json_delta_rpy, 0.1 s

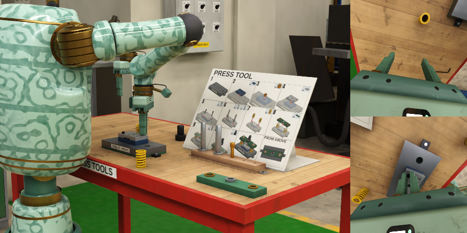R 349 -7 70, -2 -1 -100, -62 -78 2, 9. L 431 302 159, -1 0 -100, -97 -26 0, 72. Base. Camera -397 -1616 439, 47 87 -18, 88 -47 0

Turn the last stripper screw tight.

{"right": {"position": {"x": -0.2, "y": -0.4, "z": -0.1}, "rotation": {"roll": 0.1, "pitch": -0.2, "yaw": -0.4}, "grip": 0.00}}
